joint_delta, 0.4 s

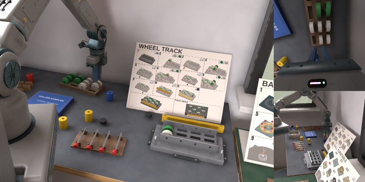R joints 18 56 -16 86 20 41 -98, 573 -275 85, 0 0 -100, 82 -57 0, 20. Torso joints 600. Base. Camera -526 -218 648, 85 -20 -50, -19 -98 7

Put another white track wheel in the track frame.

R488521503471500506520500
